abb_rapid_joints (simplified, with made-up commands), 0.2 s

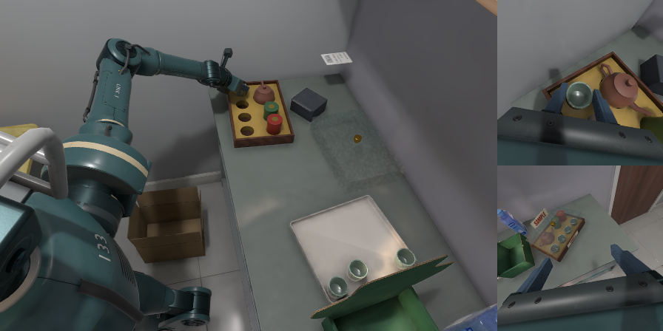R joints -8 89 26 132 -113 66 45, 455 -351 934, 77 2 -63, 3 -100 1, 110. L joints 64 106 -102 71 -112 16 52, 255 844 720, 40 61 -68, 83 -55 0, 46. Torso joints 215. Base. Camera 333 -112 1479, -2 61 -79, 100 7 2
T_ROB_R: MoveAbsJ [-8.2,89.1,25.7,132.0,-113.2,65.6,44.7], v10, fine, tool0;
T_ROB_R: g_MoveTo 110.0;
T_ROB_L: MoveAbsJ [63.8,105.7,-102.0,71.2,-111.7,16.0,52.2], v10, fine, tool0;
T_ROB_L: g_MoveTo 46.2;
Set_torso [215.3];
Set_base [0.0,0.0,0.0];

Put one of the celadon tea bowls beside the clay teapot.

T_ROB_R: MoveAbsJ [-8.2,89.0,25.7,132.0,-113.2,65.6,44.7], v10, fine, tool0;
T_ROB_L: MoveAbsJ [64.1,104.5,-104.2,70.3,-114.1,14.5,55.6], v60, fine, tool0;
T_ROB_L: g_MoveTo 42.0;
Set_base [0.0,-0.1,0.0];
